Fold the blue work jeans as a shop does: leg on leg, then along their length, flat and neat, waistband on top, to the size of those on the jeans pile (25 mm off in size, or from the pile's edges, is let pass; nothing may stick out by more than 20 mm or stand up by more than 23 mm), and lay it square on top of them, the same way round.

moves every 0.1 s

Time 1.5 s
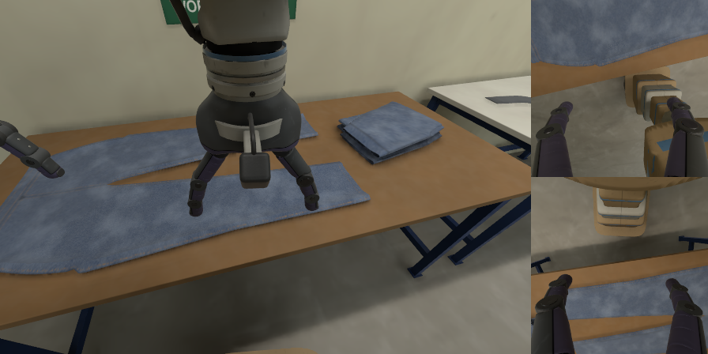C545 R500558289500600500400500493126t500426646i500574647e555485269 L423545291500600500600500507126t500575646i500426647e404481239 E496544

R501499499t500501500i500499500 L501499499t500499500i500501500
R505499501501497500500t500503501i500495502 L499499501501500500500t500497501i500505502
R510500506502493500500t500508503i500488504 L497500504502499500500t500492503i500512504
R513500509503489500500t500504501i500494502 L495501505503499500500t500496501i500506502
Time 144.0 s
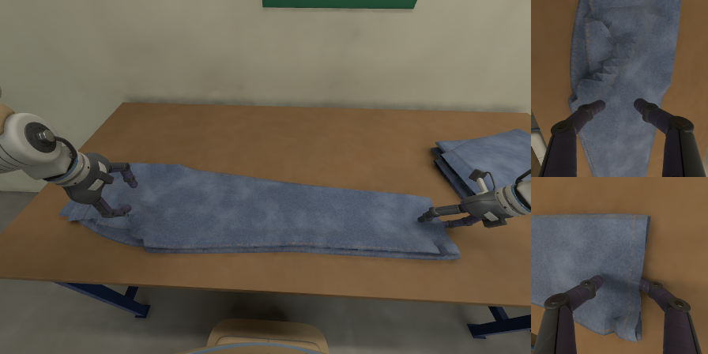C550 R612627317468592523594534496043t500470647i500529646e642541250 L425603318502594535505465594039t500528646i500473647e378522272 E503549

R494499499
R495499499
R497499499500500500500
hold
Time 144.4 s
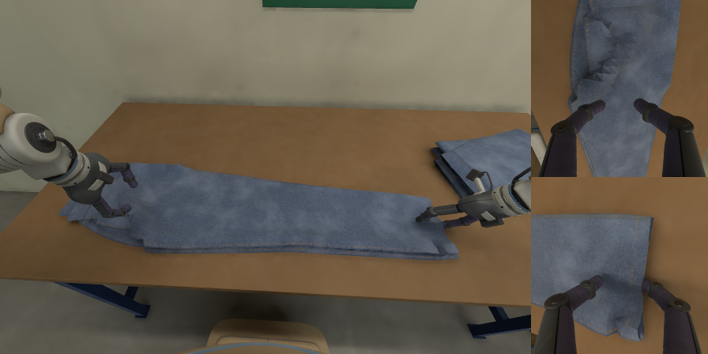C550 R611627317468592523594534496043t500470647i500530647e642540250 L425603318502594535505465594039t500528646i500473647e378522272 E503549

hold
R499500499500500499500i500499500
R498501499499500497500
R497502499499500494500
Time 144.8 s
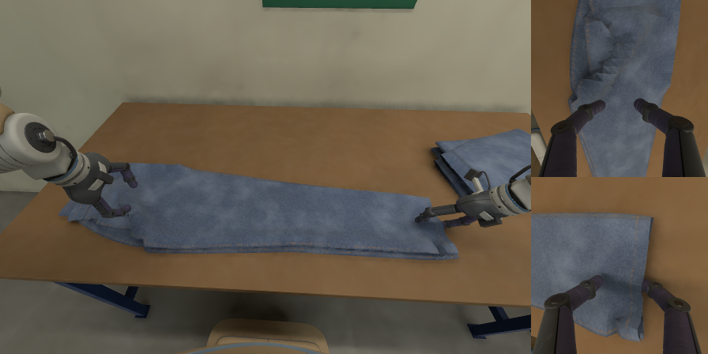C550 R611628317471593522595530496043t500470647i500529646e642540251 L425603318502594535505465594039t500528646i500473647e378522272 E503549

R497502499499500493500
R497502499499500492500i500500501
R498502499499500492500
R498502499500500492500
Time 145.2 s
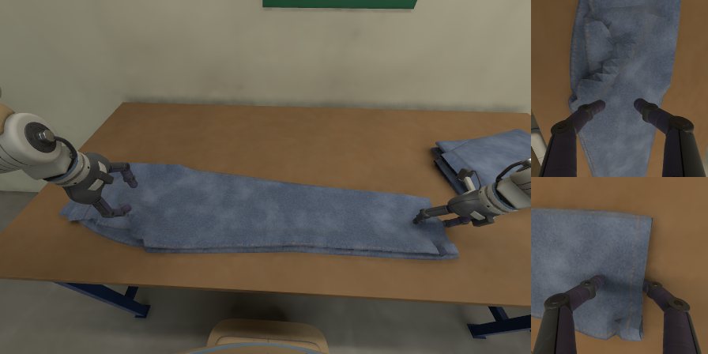C550 R610628317483596521598518495041t500470647i500528646e641539255 L425603318502594535505465594039t500528646i500473647e378522272 E503549

R498502499500500492500i500501501
R498502499499500493500
Ri500502501
hold
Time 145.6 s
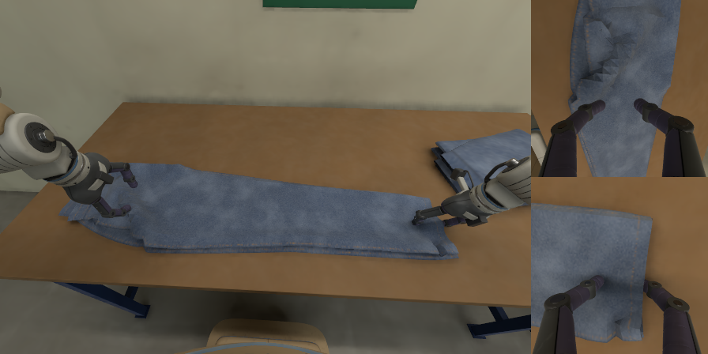C550 R610629317491597521599510495041t500470646i500528646e639538258 L425603318502594535505465594039t500528646i500473647e378522272 E503549

Rt500500499i500503501
R500501499t500503499i500498500
Rt500508498i500491498
Rt500513497i500482495
R499501499t500515496i500477493
R500500499t500510498i500485496
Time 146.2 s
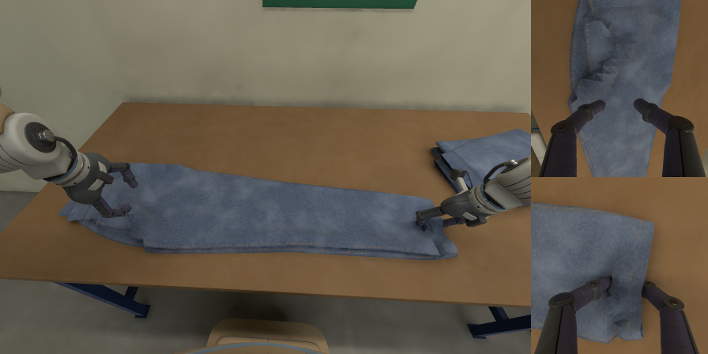C550 R610629317491597520599511495017t500481644i500515643e639539258 L425603318502594535505465594039t500528646i500473647e378522272 E503549

R500500498t500502501i500499501
R500501498i500503503
hold
R501501499i500501502
Rt500500501i500501501
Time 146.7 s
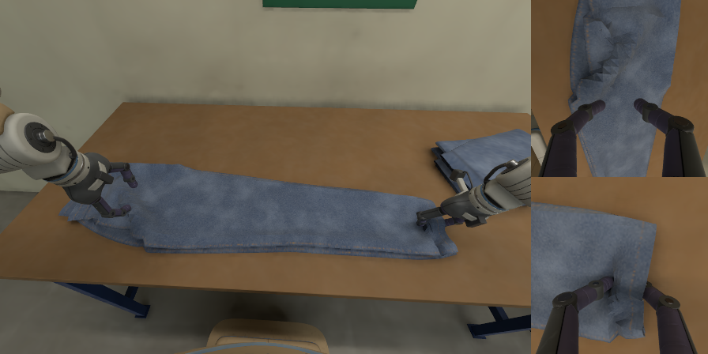C550 R610630317490597521599511495014t500483644i500514645e639539258 L425603318502594535505465594039t500528646i500473647e378522272 E503549

Rt500499501i500502501
R501502499
hold
Rt500497501i500505501
Rt500493501i500509501
Rt500492501i500511502
R500501498t500492501i500511502
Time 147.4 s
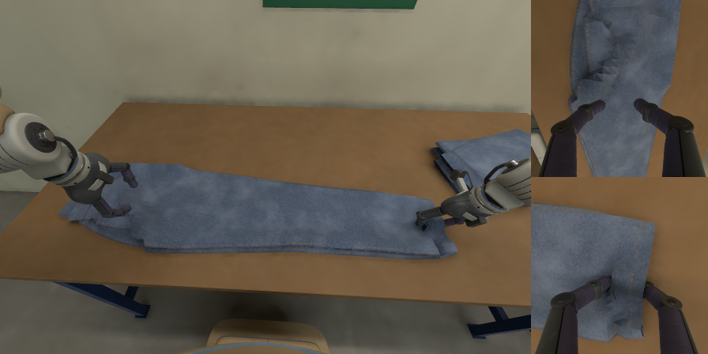C550 R610630317490597521599511495021t500479645i500517644e639539258 L426603318502594535505465594039t500528646i500473647e378522272 E503549

R500501498t500493502i500512503
Rt500494502i500512503
Rt500495501i500513503
Rt500500501i500507502
Rt500503499i500501501
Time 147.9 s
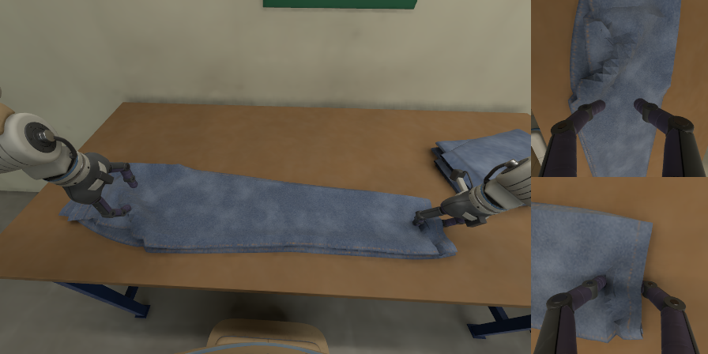C550 R610629317490597521599511495030t500474646i500521645e639539258 L426603318502594535505465594039t500528646i500473647e378522272 E503549

Rt500510497i500491498
Rt500515495i500482495
Rt500520492i500474489
Rt500521491i500472486
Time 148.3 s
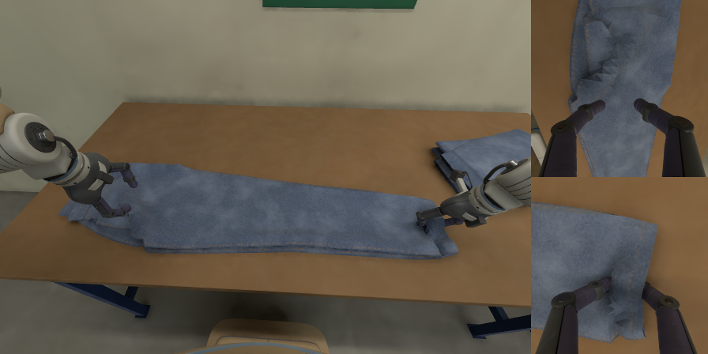C550 R610630317490597521599511495009t500484643i500509642e639539258 L425603318502594535505465594039t500528646i500473647e378522272 E503549

R501501499t500513496i500485494
Rt500507499i500494499
Rt500506499i500496500
Rt500502500i500501501
Rt500499501i500506503
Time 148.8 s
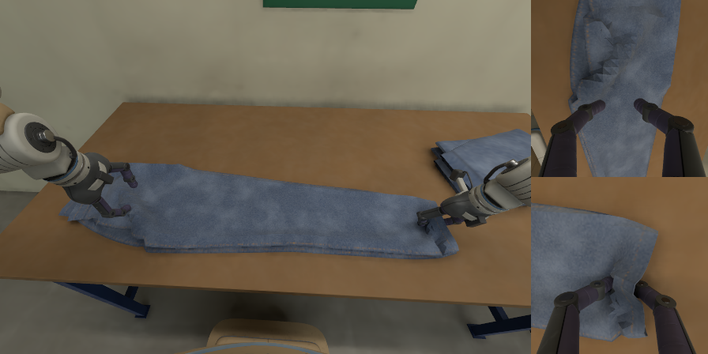C550 R610630317490597521599511496007t500485644i500508643e639539258 L426603318502594535505465594039t500528646i500473647e378522272 E503549

Rt500497502i500509504
Rt500501500i500498500
Rt500509497i500484494
Rt500517492i500473486
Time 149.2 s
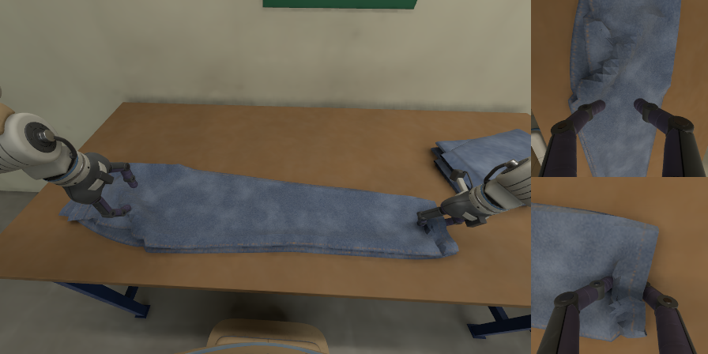C550 R610630317490597521599511496009t500485644i500511644e639539258 L426603318502594535505465594039t500528646i500473647e378522272 E503549

Ri500475487
Rt500521490i500473484
Rt500523489i500472482
Rt500527485i500467476
Rt500529484i500465474
Rt500529483
Ri500464473
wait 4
R502501498
hold
R502502498
hold
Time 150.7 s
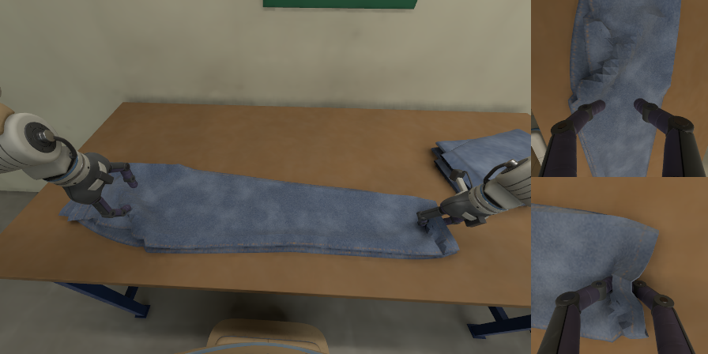C550 R610630317490597521599511496002t500487644i500506643e639539258 L426603318502594535505465594039t500528646i500473647e378522272 E503549

hold
R501498498500500499500
R500494498
R499490499500500498500
R498487499t500526485i500466476
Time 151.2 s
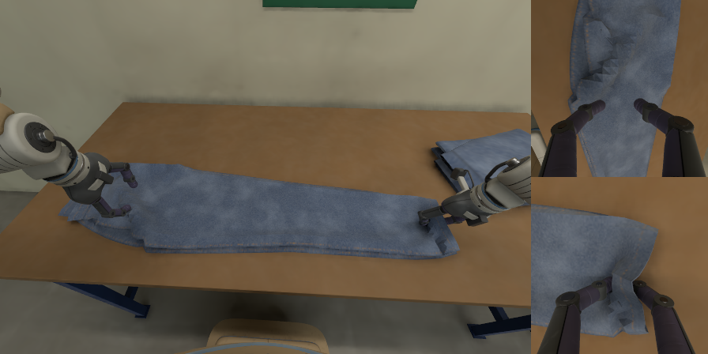C550 R609628316491597521599510496002t500487644i500506643e639538258 L425603318502594535505465594039t500528646i500473647e378522272 E503549

R496484499t500521489i500473483
R494483499500500499500t500515493i500480489
R492482500500500498500t500512496i500485493
R491481500500500498500
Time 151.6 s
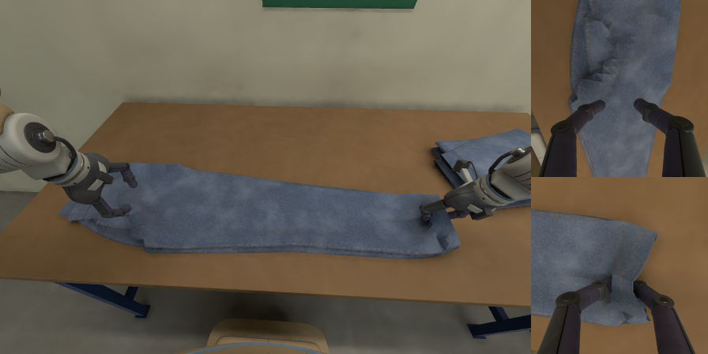C550 R608622317493597521600508495003t500487644i500506643e638535258 L425603318502594535505465594039t500528646i500473647e378522272 E503549

R490479500500500498500t500513495i500484492
R489479500500500497500i500483491
R487477500500500496500t500514494
R484476500499500495500
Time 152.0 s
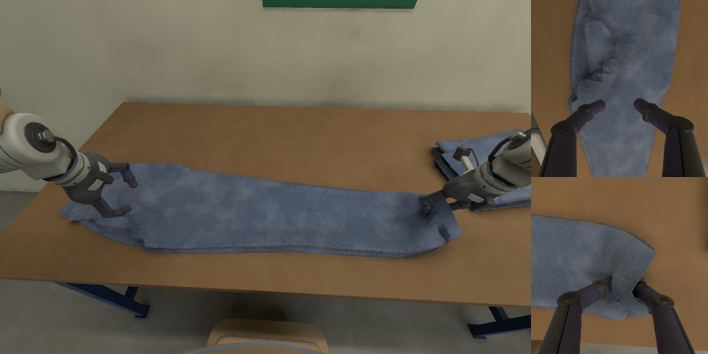C550 R603612317497598522600504495003t500487645i500507644e636531261 L425603318502594535505465594039t500528646i500473647e378522272 E503549

R482477500499500496500t500515493i500480490e483478517
R480477501500500496500t500518491i500475486e479469516
R479476500500500496500t500522488i500471482e477469515
R477475500499500496500t500525486i500467478e473468515
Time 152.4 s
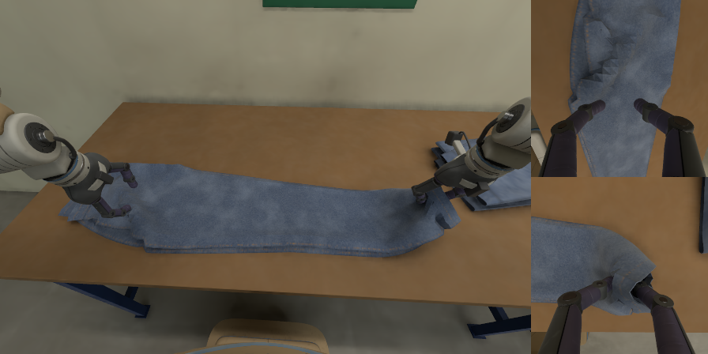C550 R594602317504598521600497495003t500488645i500507644e628519267 L425603318502594535505465594039t500528646i500473647e378522272 E503549

R477477500499500496500t500527484i500464474e473473514
R477478500500500496500t500530481i500461470e473475512
R477479500500500496500e472475510
R478480500499500497500e473480509
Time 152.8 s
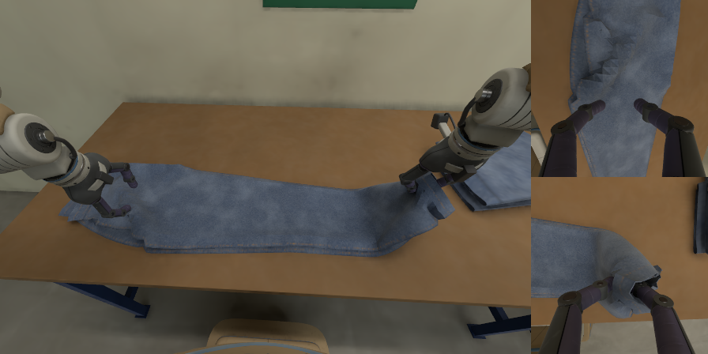C550 R584593318510597521599490495002t500488644i500507644e616507272 L426603318502594535505465594039t500528646i500473647e378522272 E503549

R479481500499500497500e476484507
R480482500e475484505
R482485500500500498500e476483503
R486487500500500498500e479487502
